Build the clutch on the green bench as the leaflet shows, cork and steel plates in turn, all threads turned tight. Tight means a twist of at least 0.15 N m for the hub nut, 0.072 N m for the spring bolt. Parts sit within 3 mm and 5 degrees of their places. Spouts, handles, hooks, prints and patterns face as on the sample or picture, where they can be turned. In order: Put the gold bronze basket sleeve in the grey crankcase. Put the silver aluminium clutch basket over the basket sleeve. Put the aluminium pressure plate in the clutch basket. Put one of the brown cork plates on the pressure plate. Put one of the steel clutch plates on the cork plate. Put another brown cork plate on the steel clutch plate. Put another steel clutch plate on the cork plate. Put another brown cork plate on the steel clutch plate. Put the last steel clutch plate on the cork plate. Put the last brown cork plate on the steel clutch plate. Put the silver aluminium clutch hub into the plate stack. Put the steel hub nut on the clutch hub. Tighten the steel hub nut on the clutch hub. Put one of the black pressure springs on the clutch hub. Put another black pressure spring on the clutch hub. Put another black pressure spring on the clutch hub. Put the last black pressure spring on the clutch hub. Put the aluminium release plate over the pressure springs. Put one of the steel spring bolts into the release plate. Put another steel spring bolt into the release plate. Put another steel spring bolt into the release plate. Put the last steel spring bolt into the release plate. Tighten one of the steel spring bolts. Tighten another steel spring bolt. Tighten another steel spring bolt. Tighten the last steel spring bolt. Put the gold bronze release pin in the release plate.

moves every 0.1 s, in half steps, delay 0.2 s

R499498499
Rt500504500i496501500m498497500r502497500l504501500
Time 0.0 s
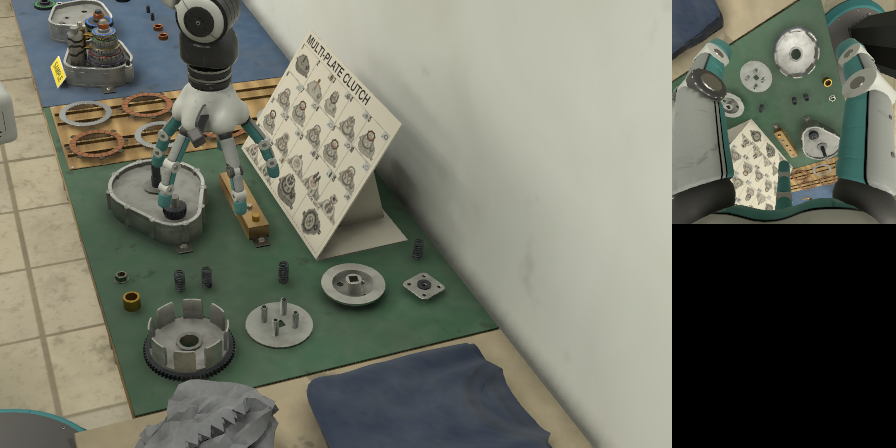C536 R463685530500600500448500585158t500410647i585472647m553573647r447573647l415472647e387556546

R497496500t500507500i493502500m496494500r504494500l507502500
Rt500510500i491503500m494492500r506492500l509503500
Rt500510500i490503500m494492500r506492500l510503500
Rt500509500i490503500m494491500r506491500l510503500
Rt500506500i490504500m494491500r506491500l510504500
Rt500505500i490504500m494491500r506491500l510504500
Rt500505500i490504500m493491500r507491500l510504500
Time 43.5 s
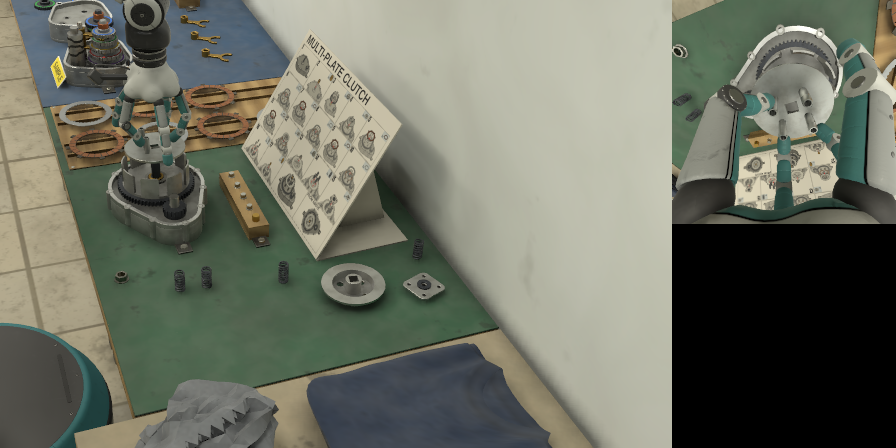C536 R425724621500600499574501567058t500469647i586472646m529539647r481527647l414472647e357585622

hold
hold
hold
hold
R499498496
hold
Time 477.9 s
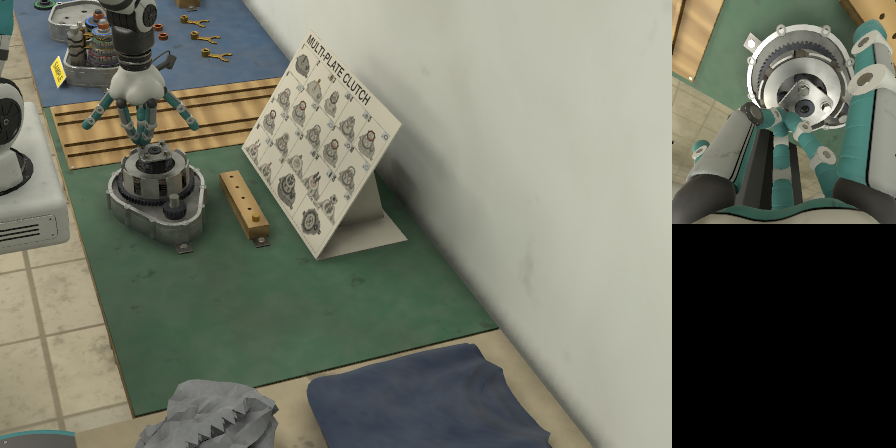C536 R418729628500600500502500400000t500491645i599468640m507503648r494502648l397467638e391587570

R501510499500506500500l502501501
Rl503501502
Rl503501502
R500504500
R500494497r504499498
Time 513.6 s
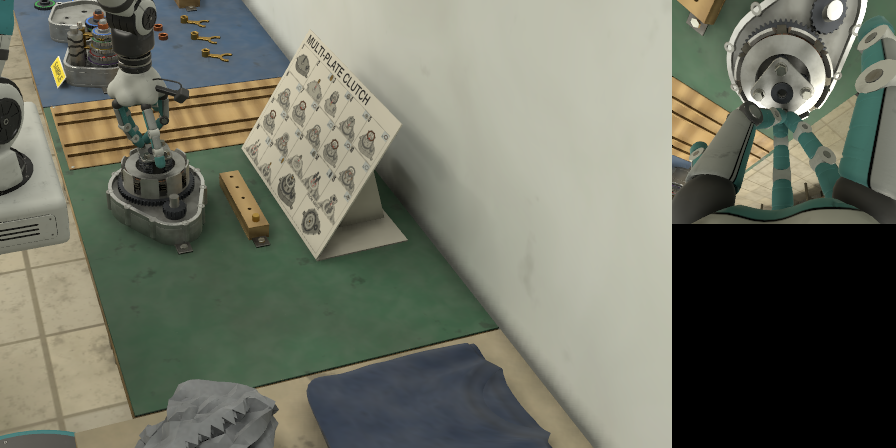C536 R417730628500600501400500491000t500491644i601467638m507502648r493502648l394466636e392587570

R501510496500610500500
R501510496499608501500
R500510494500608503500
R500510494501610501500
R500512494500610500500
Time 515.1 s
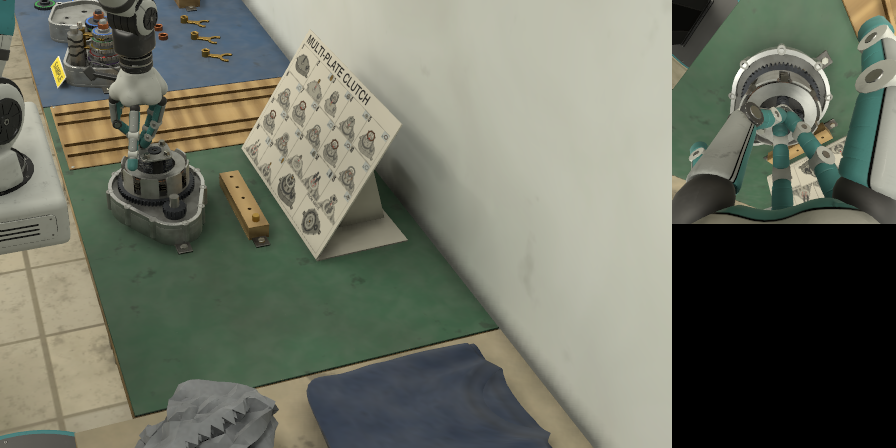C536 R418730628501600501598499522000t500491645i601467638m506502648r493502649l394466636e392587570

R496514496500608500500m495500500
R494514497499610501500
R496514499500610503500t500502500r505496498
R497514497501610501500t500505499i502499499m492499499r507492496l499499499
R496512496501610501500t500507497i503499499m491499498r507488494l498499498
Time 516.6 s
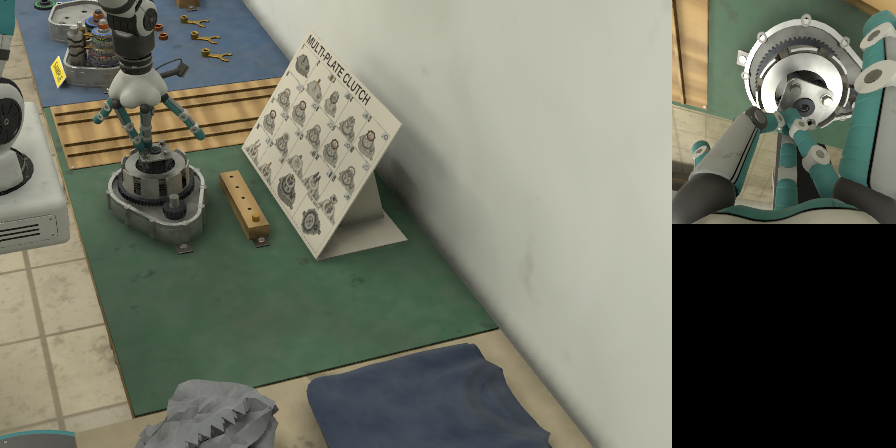C536 R418730628501600500478501402001t500495644i604466636m510498649r501512651l396467637e392587571

R497464497t500514491m482491491r506482490l499499499
R500470497t500514491i498501501r507483490l501500500
R500486497i498501501m481490490r507482489l501500501
Rt500515490i498501501l502501502
Ri499500501m480489489r508481488l504501503
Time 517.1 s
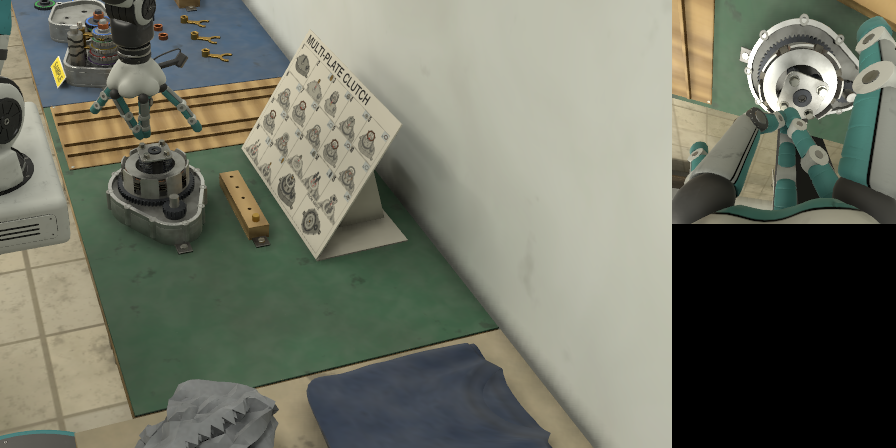C536 R418725628500600500478500402000t500496645i600467639m510497649r502506649l394466636e390585566

Ri499500501m486489491r508483489l502500501
Rt500509494i501500500m490493494r504488493l500500499
Rt500482506i505499497m506516506r487512505l495498496
Rt500445509i510497493m530551508r463547507l492498494
Rt500421504i511496491m545572499r448567498l491497493
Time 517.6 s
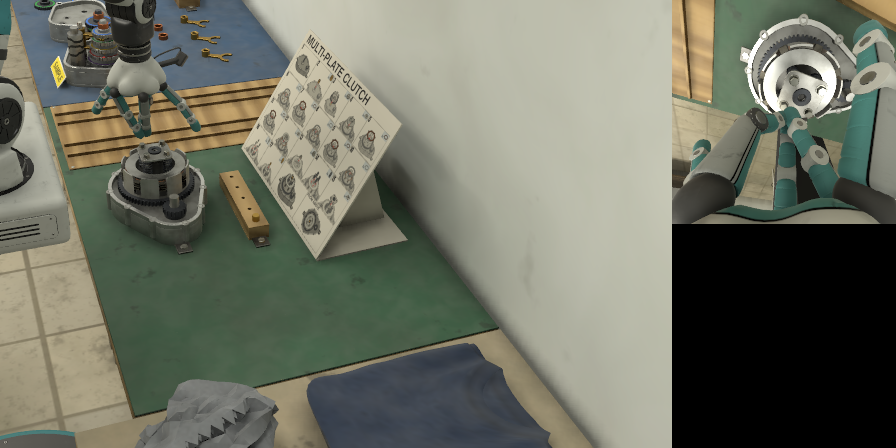C536 R418724628500600500478500402000t500496645i599468640m511497649r502506649l397466637e390585566

Rt500433497i510496492m537562494r459552496
Rt500462492m521538490l497499497
Rt500485495i503499497r490511495
Rm503506496r494507496
Rt500498499m501502498l498499498
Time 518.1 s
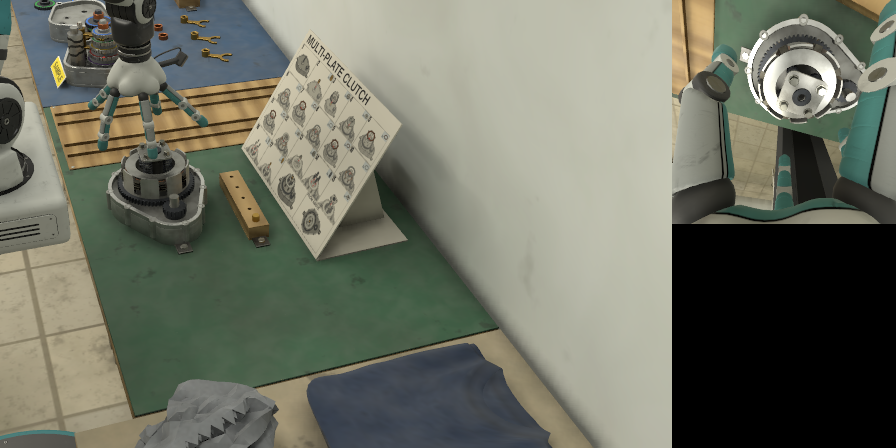C536 R418725628500600500478500402154t500413648i613463629m551569649r452567650l389464631e390585566

Rt500501500m502503497r496505496l497499497
Rt500510502m497497501r502497501
Rt500529507m489485505r511485505
Rt500529506m489485505r511485505
Rt500529504m489485504r511485504
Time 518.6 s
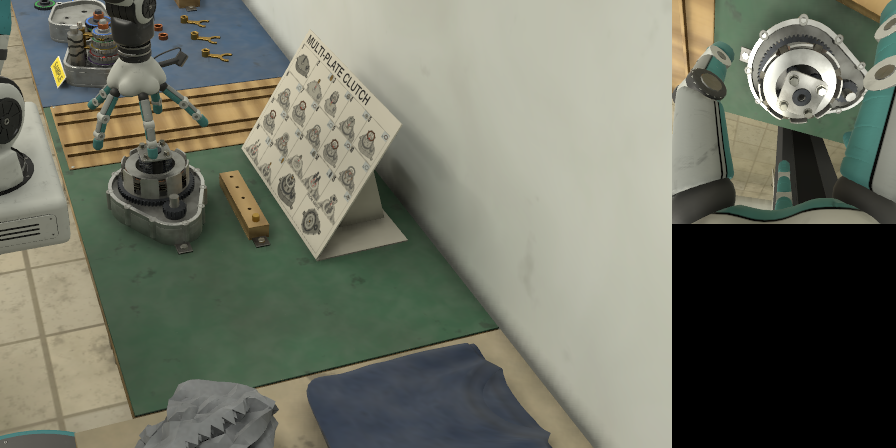C536 R418725628500600500478500402158t500416648i612463629m552572647r448572647l388464630e390585566

Rt500522501m489485503r511485503
Rt500517499m489485501r511485501
Rt500512498m489485501r511485501
Rt500509497m489485499r511485499
Rt500510495m489485498r510486498
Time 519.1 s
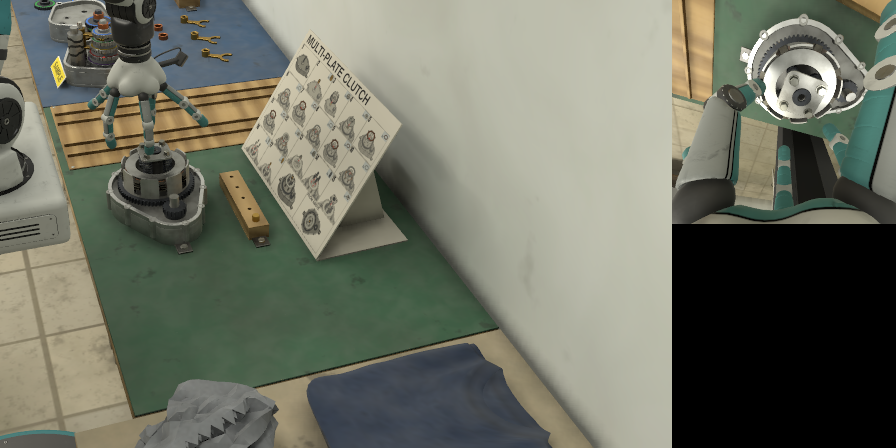C536 R418725628500600500478500402092t500455653i612463629m535547653r466548653l388464630e390585566

Rt500510495r507489498
Rm494491497r505492497
Rm496494497r504494497
Rt500496499m500500496r501499496l499500499
R500500497500480500500t500491495m502503492r498503492
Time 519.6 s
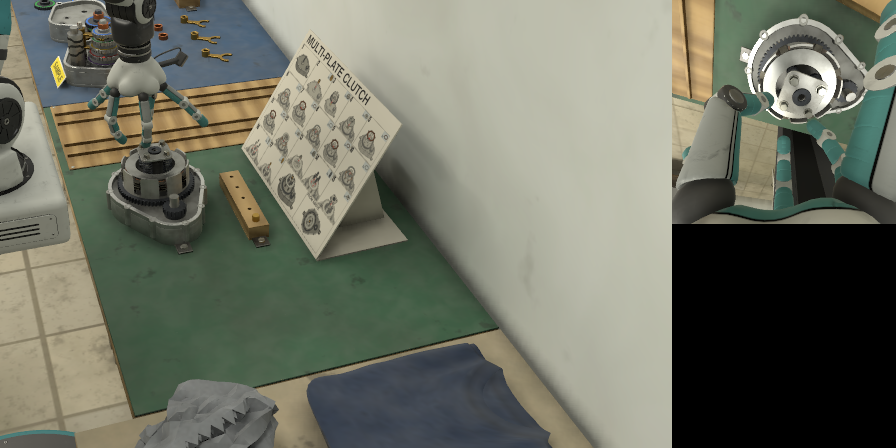C536 R418725628500600500478500402056t500468647i612463629m523531651r477531651l388464630e390585566

R500502497500454500500t500495491m501501489r499501489
R500504497499438499500t500502488m498498487r502497487
R499504499499434499500t500508490m496494490r504494490
R499504499499434499500t500509494m494493494r506493494
R500504497500434500500t500507498m494492498r506492498
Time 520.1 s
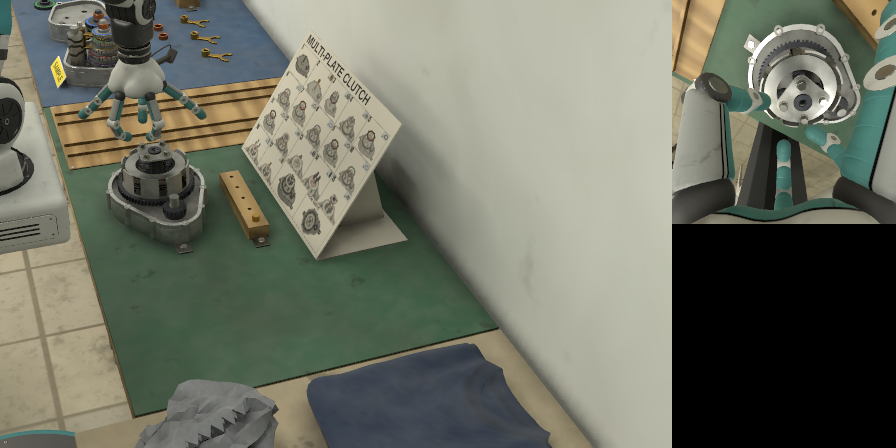C536 R418725628501600499506499400055t500464639i612463629m521528638r479528639l389464631e390585567

R500504497500434500500m494492499r506492499
R500502497499434499500t500503500m494491500r506491500
R500502497499434499500t500504500m497496500r503495500
R499502499499434499500t500506500m497496500r503496500
R500502497499434499500
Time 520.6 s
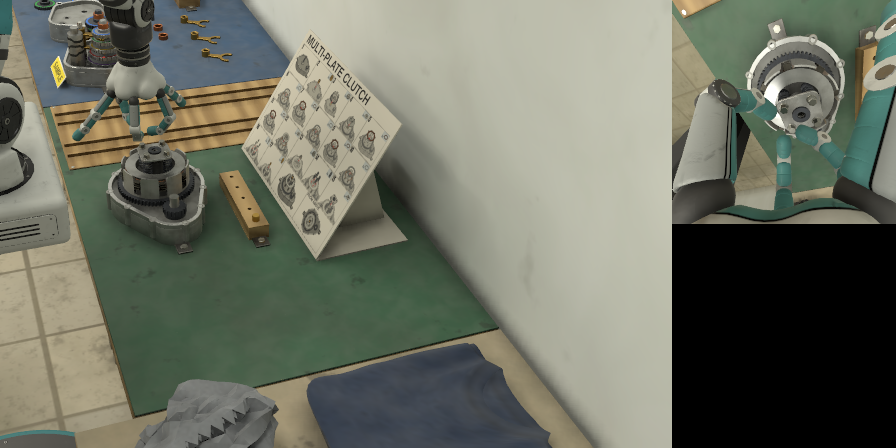C536 R418727628502600499568498427028t500475633i612463629m512516633r488516633l389464631e390586568

R500502497497434500500t500505500
R500502497497434500500t500501499m499499499r501499499
R499502499497434500500t500504497i498501502m497496497r503496497l500500499
R499504499497434500500t500502500i501500500m500499500r500499500l498499498
R500504497497432500500t500503499i499500501m499499499r501498499l498499498
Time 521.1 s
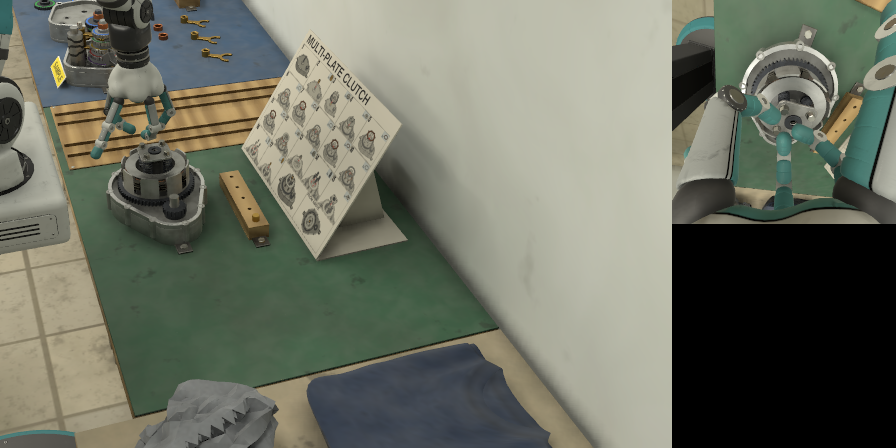C536 R418728628503600498598496480019t500481633i612463629m510513632r490513633l389464631e390586569

R500502497497432500500t500505498i496501504m498497498r502497498l500500499
R500502497497434500500t500500501i501500500m501501501r499501501l497499497
R499502499497434500500i501500499r499502501
R499502499497434500500t500498502l497499498
R500502497497434500500l496499496
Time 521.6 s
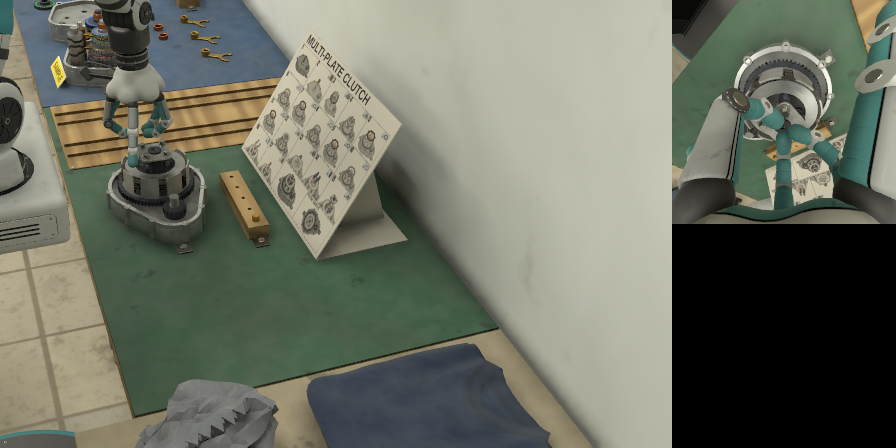C536 R418729628504600498591497541012t500485631i612464630m508511631r492511631l391464633e390587570

R500504497496434501500i503499497l498499498
R500504497496434501500
R499502499497434500500
R499502499497434500500
R500502497494434500500
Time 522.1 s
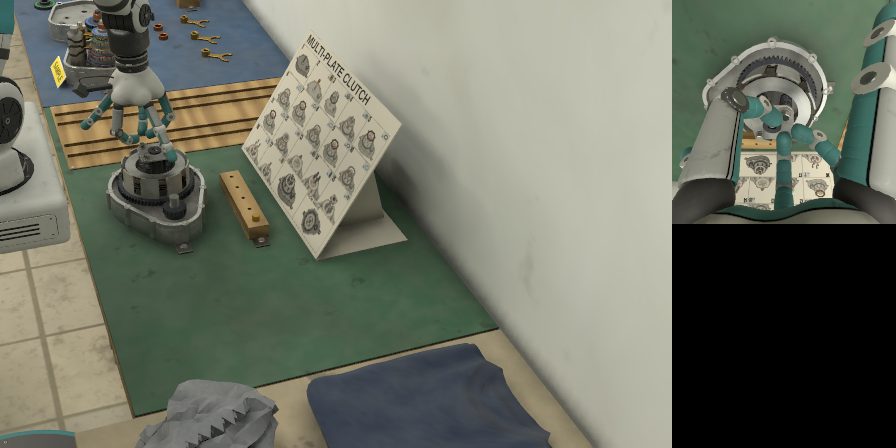C536 R418730628505600498550500586016t500484633i611464631m510513632r491513632l387463629e391587571

R500504497494434500500
R500504497496436501500
R500504497497454500500
R500500497500480500500
hold
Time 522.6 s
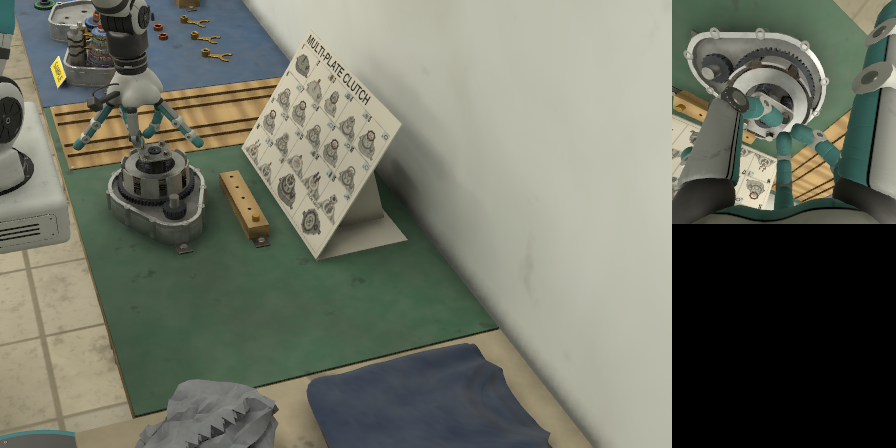C536 R418731628506600497493504600016t500484633i611464631m510513632r491513632l387463629e391588572

hold
R500506500500502500500
R501514501
R501516501
R500512500
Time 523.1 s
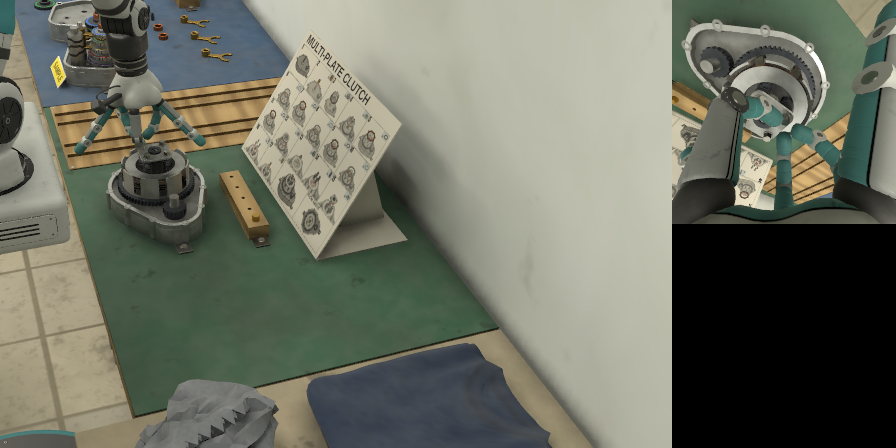C536 R418733628506600497489504599016t500484633i611464631m510513632r491513632l387463629e391588573

R500508497
R500504497
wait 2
Rt500503500i501499498m498498500r502497500
Rt500505500m497496500r503496500
hold
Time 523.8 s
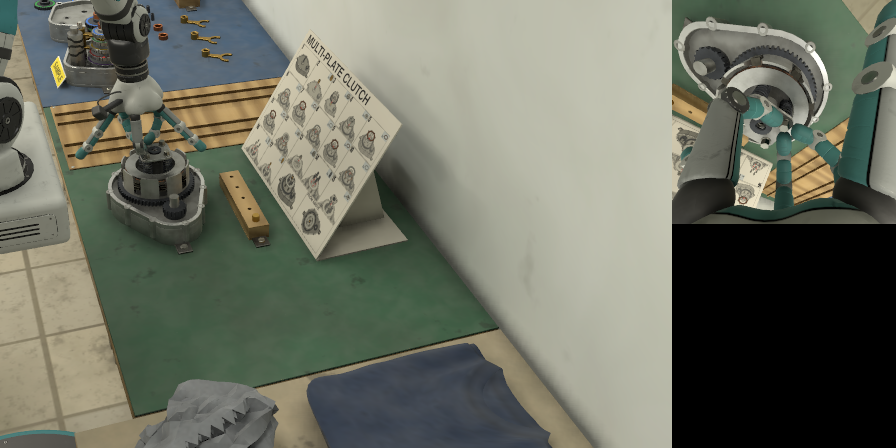C536 R418735628506600497489504599016t500484632i611464631m510513632r491513632l387463629e392589575

Rt500505500m497496500r503496500
Rt500499500m499500500r503496500
Rt500506495i503500497m496495495r504495495l502501501
Rt500513488i500501500m492490489r507491489l504502504
R501500499500500500500t500519483i497501502m490486485r510487484l506502505
R500500500t500518484i496501503l506502505
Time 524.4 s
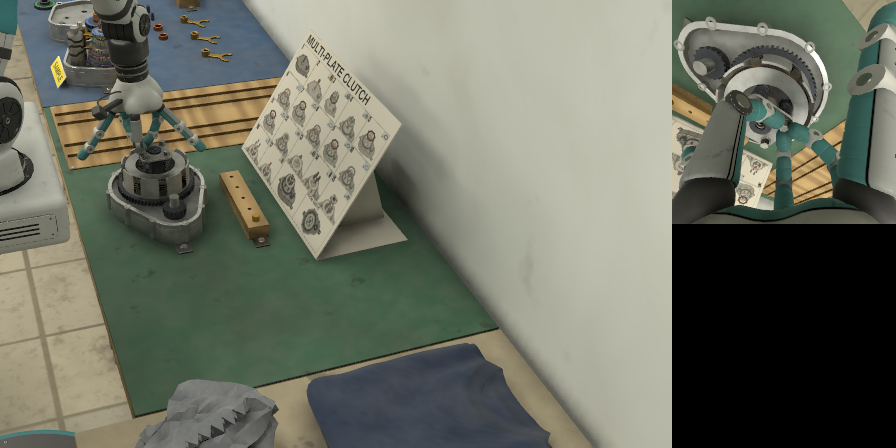C536 R418735628506600497489504599007t500487633i608464633m507509633r493509633l388463630e392589575

R500500503i496501503l506502505
R500500506501508499500t500518484i498501501l506502505
R499500507503522500500r510487486l506502504
R497500508504532499500i501500499l506502504
R496500510504536499500l506502504
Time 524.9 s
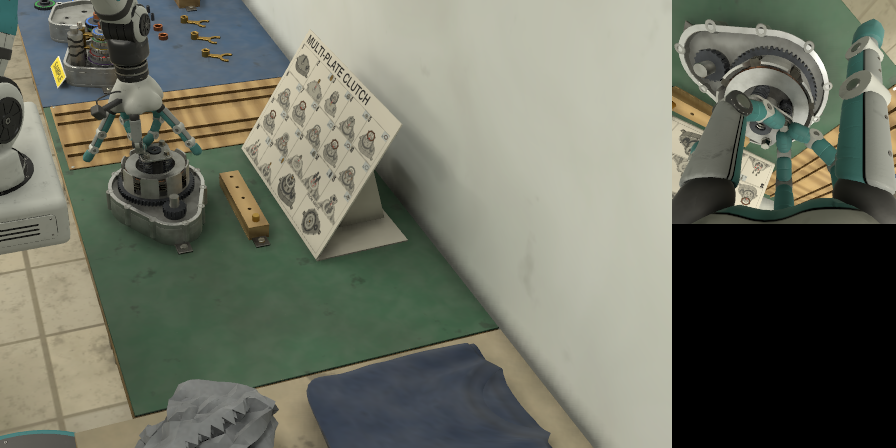C536 R418735628507600496492504600007t500488632i599468640m507509633r494509633l395466636e392590576

R494500511504536499500i503499498l507502504
R494500511504536499500
R496500513504528499500
Rt500519483m490487486r510487485l504501502
R494500511501506499500l504502502
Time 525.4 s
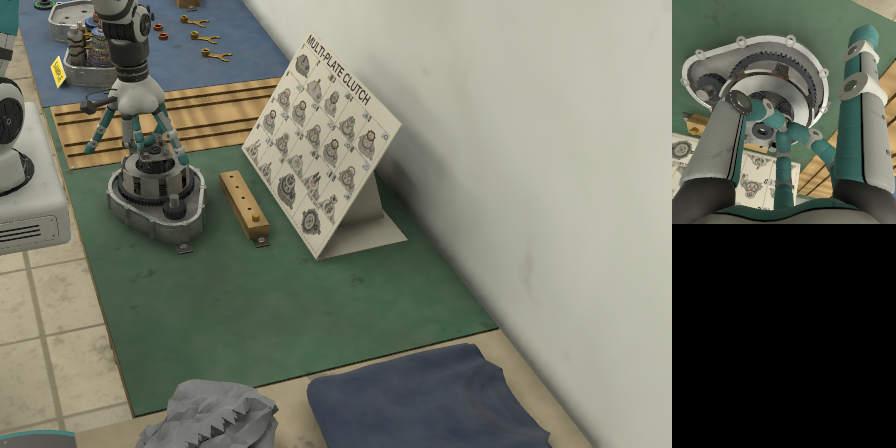C536 R418735628506600496525502597007t500487633i597469642m507508632r493508633l406469643e392590576

hold
hold
hold
R496500507t500510492i501500499m495493493r506493493
R499500501t500500499i501500500m500499500r501500500l499500500
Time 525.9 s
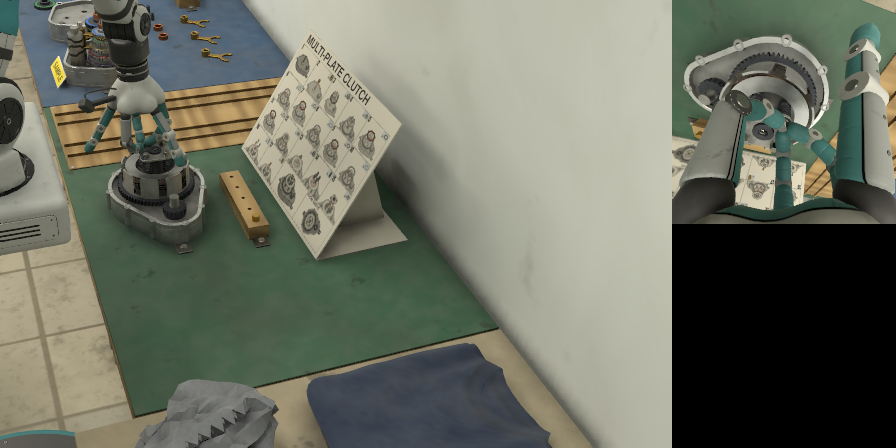C536 R418735629506600496529502596007t500487633i597469642m507508632r493508633l410471645e392590576

R499500499t500499500m500501500r500501500
R499500496t500499500i501499499m501501500r499501500
R500498494t500499500m501502500r499502500
Rt500498500i501500500m501502500r499502500l499499499
Rt500496500i501500499m502503500r498504500
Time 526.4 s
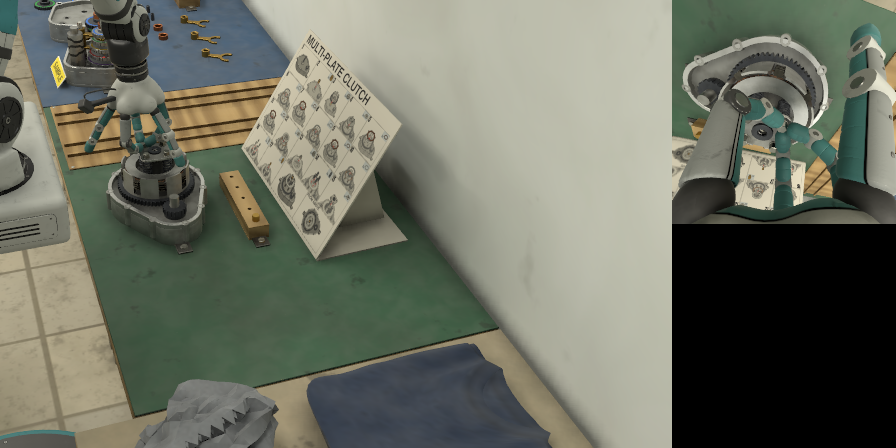C536 R418735629507600497529501596009t500486632i597469642m507509632r492509633l409471645e392590576

hold
Rt500498500r497503500
Rt500501500i503499498
R501500499500492500500
R501500499499478501500r498501501
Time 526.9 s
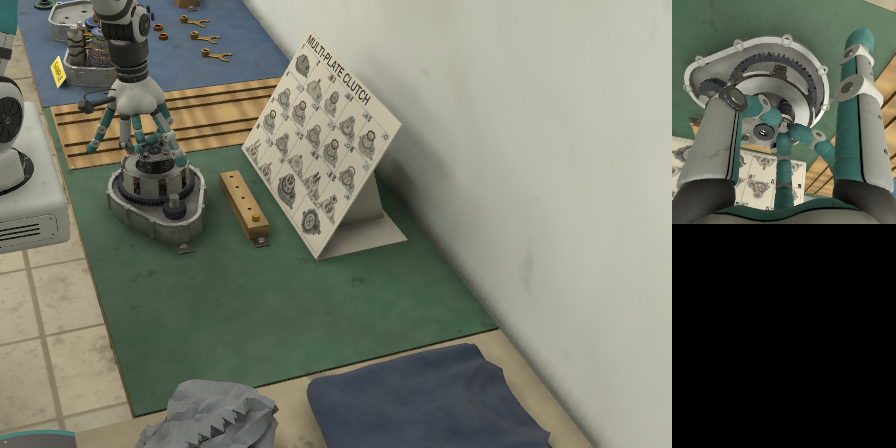C536 R418735628507600497529501596016t500482633i594470644m509512632r491513632l408470644e392589576

R500498497499468501500
R500498497499464501500r500499500
R500498497499464501500i504499498r501499500l499500499
R500498497499464501500i509497494m500501500l489497494
R499498499497472500500i513496490r501500500l485495490
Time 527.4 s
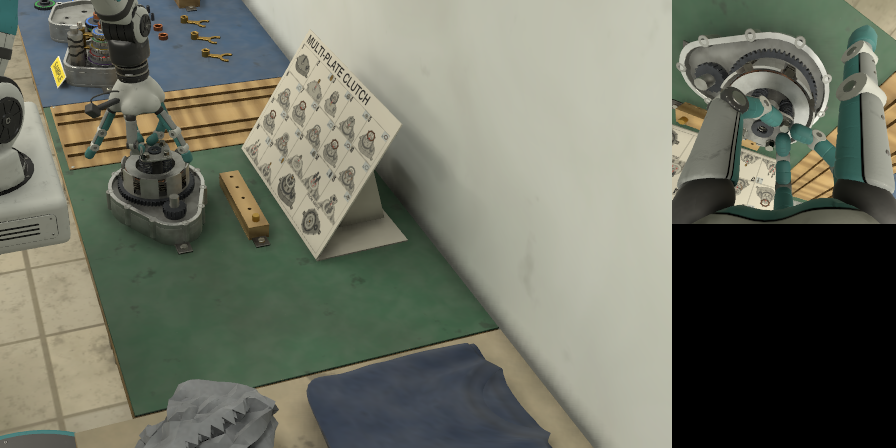C536 R418735628506600497505503600017t500484632i596469643m509512632r489513633l408470644e392589575

Rl486495491
R501500499
Ri503499497
Rt500499501
Rt500503500i504498496m498498500r502498500l496499496
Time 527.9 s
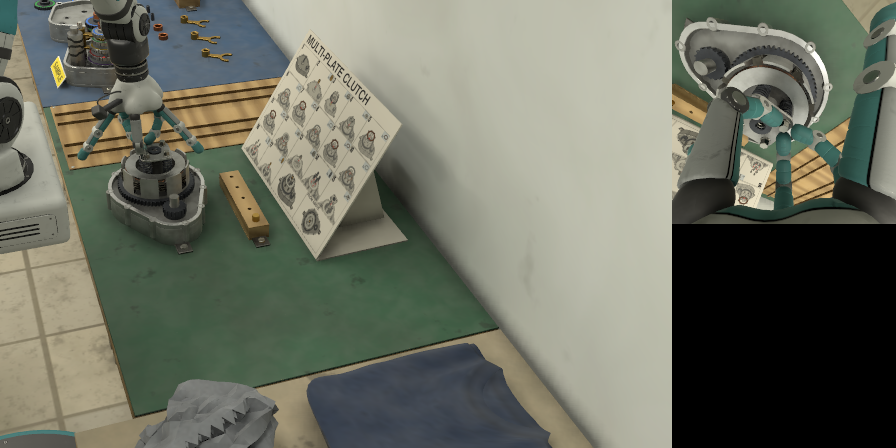C536 R418735628507600496490504599016t500484632i609465633m509513632r490513633l392465633e392589576

Rt500504500m498496500r503496500l496499496
Rt500505500r503496500
Rt500505500m498496500r503496500
Rt500505500m500501500r501500500
Rt500503498m498498498r502497498
Rt500509492i496502504m494492492r506492492l504501503
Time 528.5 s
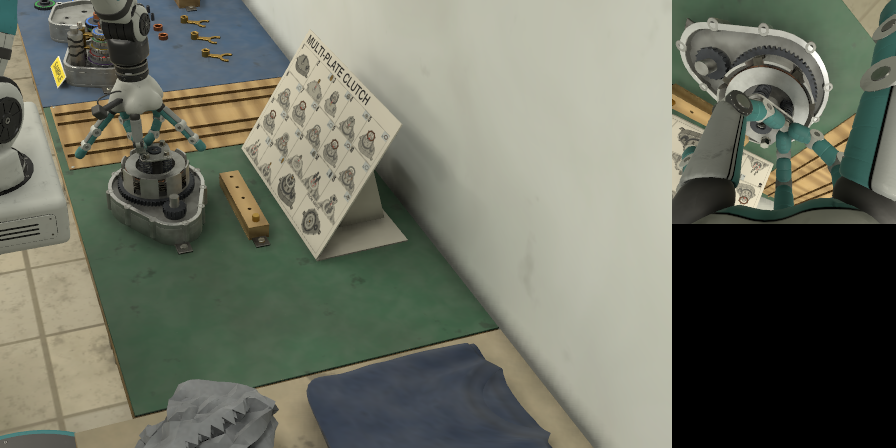C536 R418735628507600496490504599008t500488633i612463629m508510633r492510633l388464630e392589576

Rt500514486i494502505m490487487r510487486l506502505
R500502500t500516484i494502505m489485485r511486485l506502505
R500500503i494502505l506502505
R500500506503508500500t500516485i494502505l506502505
R497500506503522500500i494502505l506502504
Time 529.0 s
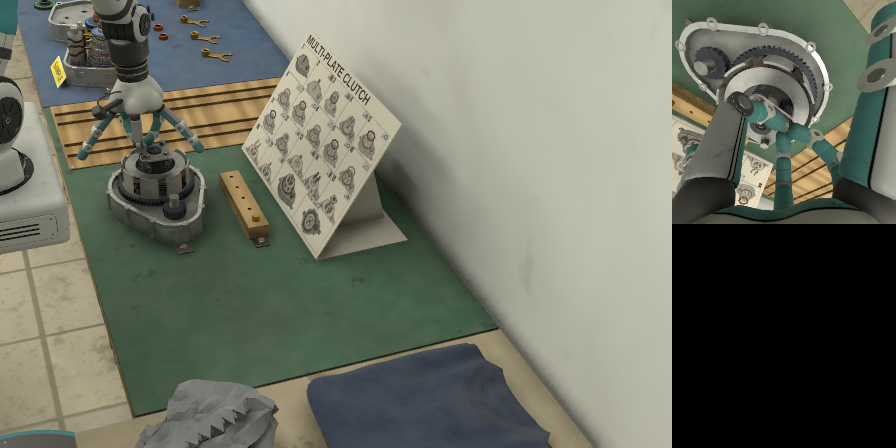C536 R418735628507600496490504599007t500490632i608465633m508510632r493509632l392465633e392590576

R496500507503532500500t500517485i494502504l506502504
R496500507501536499500i494502504m488487486r511487486l506502504
R496500510503536497500i494502504l507502504
R494500511504536499500i494502504l507502504
R494500511504528499500l507502504
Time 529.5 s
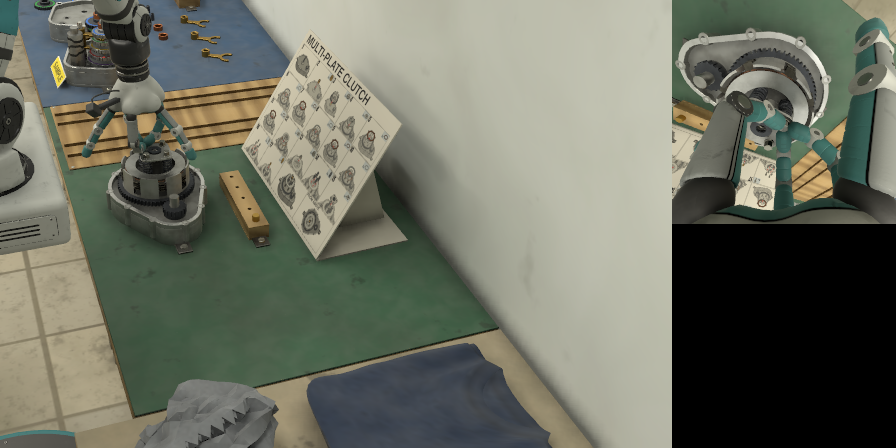C536 R418735628506600496510503599006t500489632i599468640m508508632r493509632l401468639e392590576

R494500511501516499500
Ri499500500m489487486r511487485l504502502
hold
hold
R497500506t500510492m494493493r506493493l500499500
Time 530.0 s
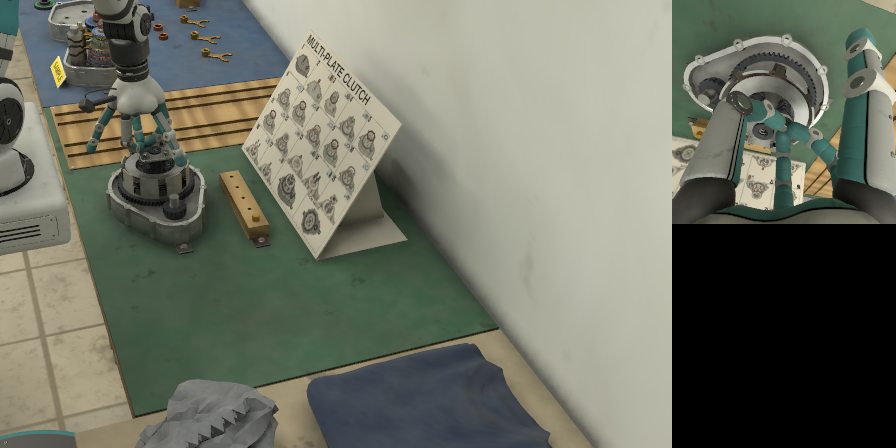C536 R418735629506600496529502596006t500488632i593470644m507508632r493508633l409470644e392590576

R499500501t500501500m499500500r501500500l499499499
R500500497t500499500m500501500r500501500
R501500496t500499500m501501500r499501500
Rt500499500i500500501m501501500r499501500l499500500
Rt500499500m501502500r499501500
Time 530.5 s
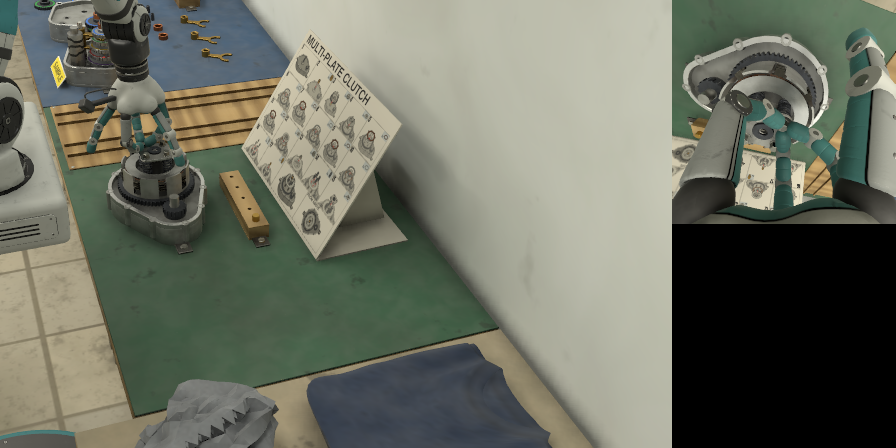C536 R418735629506600497529501596008t500487632i593469643m508508632r492509633l410471644e392590576

Rt500496500m502503500r498503500
Rt500496500r497504500
hold
Rt500500501
Rt500501500r497502501
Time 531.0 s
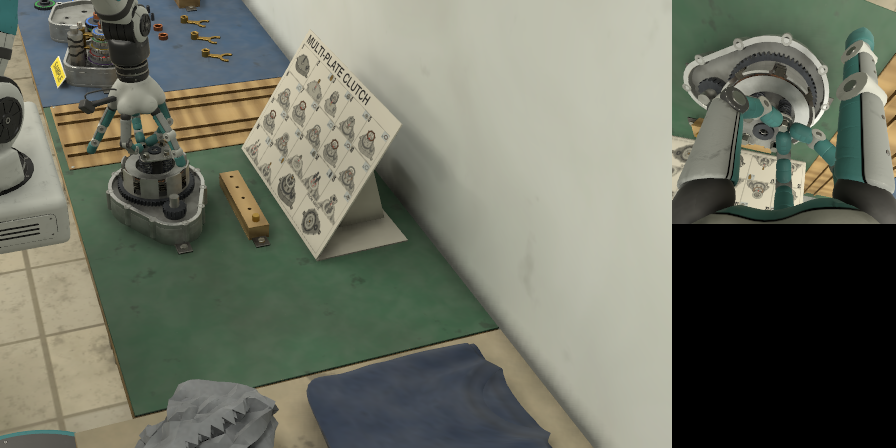C536 R418735628507600497529501596014t500483632i594469644m510511632r491512632l409470644e392590576

R501500496
hold
Rr498500501
Rr498499501
hold
R500500497500492500500r498498501
R500500497499478501500
R500500497499468501500
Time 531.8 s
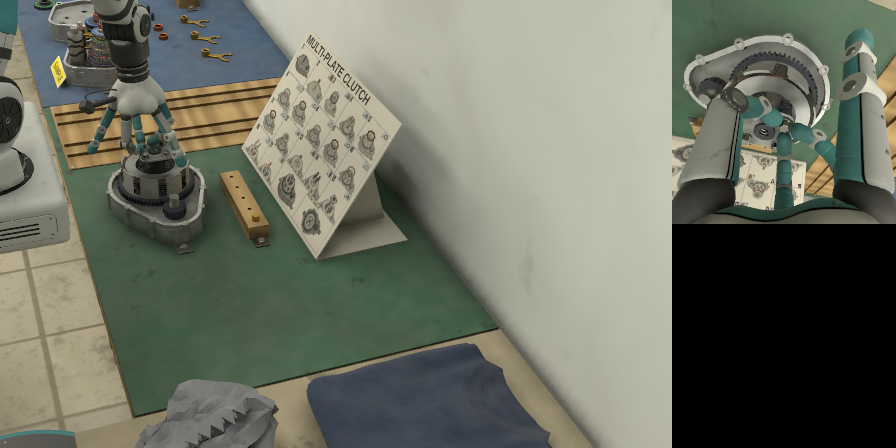C536 R418735628507600497529501596016t500484632i594469644m510511632r490514633l409470644e392590576

R500500497499466501500
R499500496499466501500
R500500497499464501500
R499500499497472500500r501500500
hold
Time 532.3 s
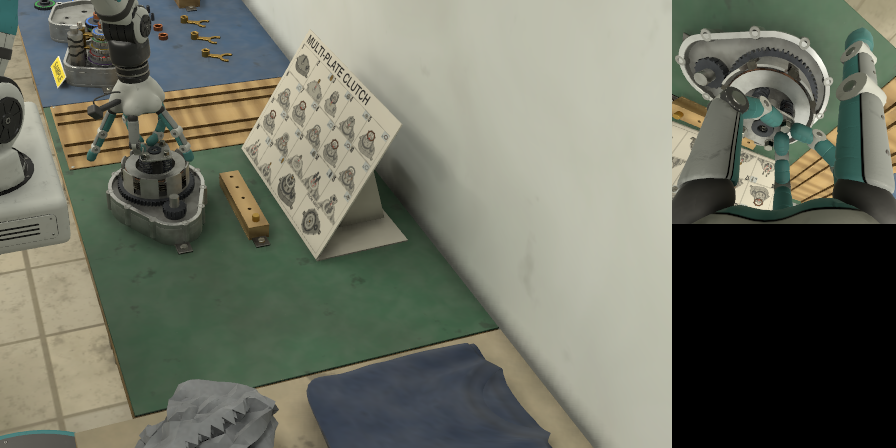C536 R418735628506600497499503600015t500484632i594469644m510511632r488511633l409470644e392589575

R503500500500496500500t500500501
Rr501501500
Rr501501500
hold
Rt500502501i519494485m497498500r503498500l478493485
Rt500504501m496497500r504497500
Rr504496500
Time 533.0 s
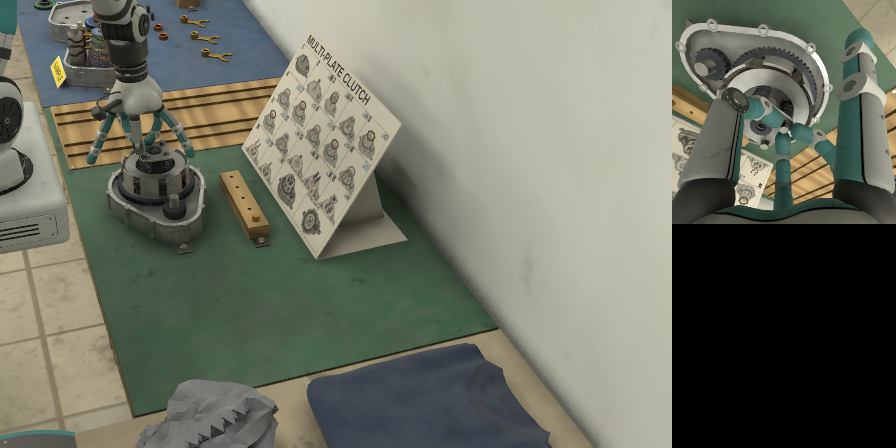C536 R418735628507600496490504599015t500485632i594469644m510511632r490512633l409470644e392589576

Rt500505500m499500500r501500500
Rt500506499
Rt500503497m497497497r503496497
Rt500509492i496501504m493491492r507490492l502501502
Rt500514486i494502505m490486486r511485486l505502505
